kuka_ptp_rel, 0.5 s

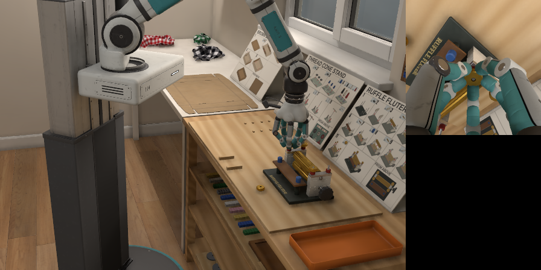R joints -25 47 101 0 32 -2, 545 228 124, 1 0 -100, 90 44 1, 20, tips 0 -18 146, 17 -6 147, 11 14 146, -11 14 146, -17 -6 146. Torso joints 767. Base. Camera 838 -1255 792, -35 85 -40, 92 39 3

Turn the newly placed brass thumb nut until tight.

PTP_REL {A1 0.16, A2 0.12, A3 -0.23, A4 0.61, A5 0.35, A6 55.14}
GRIP(5.4)
SET_ring({ring_x 1.0, ring_y 2.1, ring_z -0.6})
SET_little({little_x 0.0, little_y -1.7, little_z -0.7})
